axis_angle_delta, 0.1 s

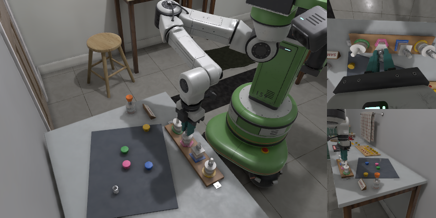R 678 -68 90, 0 0 -100, 16 99 0, 17. Base. Camera 1213 256 802, -55 -46 -70, -64 77 1

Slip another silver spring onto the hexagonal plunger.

position: 0.0 0.0 -1.0; rotation: 0.59 -0.73 -0.35 0.1; gripper: 1.2
